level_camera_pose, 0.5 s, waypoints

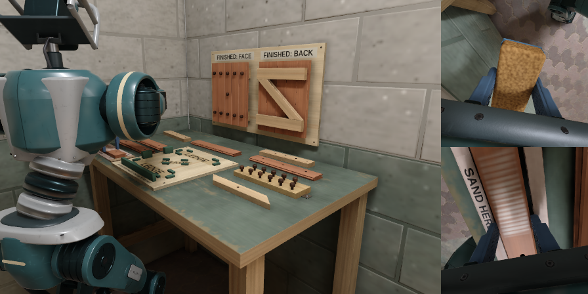R -490 334 1257, 0 100 0, 76 0 65, 49. L -746 232 1168, -1 100 0, -8 0 -100, 51. Base. Camera 361, 0 26 97, 100 1 0
R378583564500600500576500565049 L313558542499600500492500400051 B500500500

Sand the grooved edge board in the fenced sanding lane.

R378585564500600500576500565040 L313558542499600500492500400041
